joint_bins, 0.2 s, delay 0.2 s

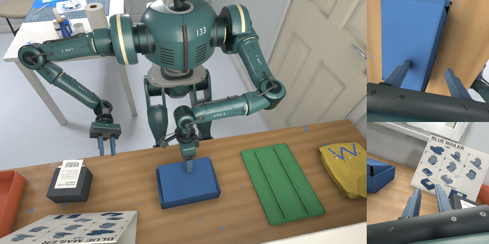R joints -19 89 -47 131 -74 -64 105, 363 -333 866, 99 10 -9, 13 -85 51, 30. L joints 77 8 -92 94 64 -88 0, 435 -44 835, 23 1 -97, -97 -4 -23, 75. Torso joints 349. Base. Camera 820 -127 1576, -61 11 -79, 18 98 0

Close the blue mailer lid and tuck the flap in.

124 143 121 121 120 123 122 70 125 128 126 126 125 131 128 173 128 128 128 128
